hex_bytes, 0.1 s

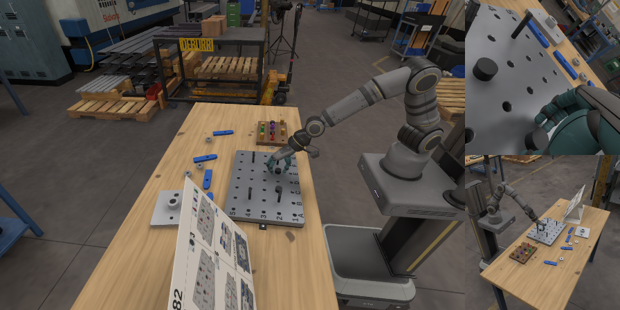R 173 595 665, 0 100 0, -100 0 -5, 35, tips 12 16 104, 18 64 105, 3 62 105. Base. Camera 633, -1 61 79, 100 1 0

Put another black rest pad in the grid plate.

7FF8027C180A7F581D922800800800800800800800800800800800800
